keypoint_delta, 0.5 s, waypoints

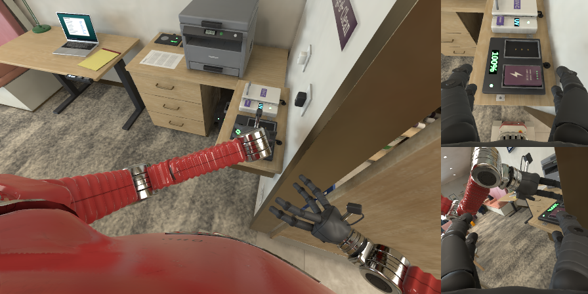R 192 483 170, -68 7 73, 69 41 60, 126, tips 18 -74 147, 18 74 147, -18 74 147, -18 -74 147. L 128 538 423, 19 70 69, 97 0 -26, 126, tips 18 74 147, 18 -74 147, -18 -74 147, -18 74 146. Camera 698, 0 83 56, 100 0 0

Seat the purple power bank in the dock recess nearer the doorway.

done
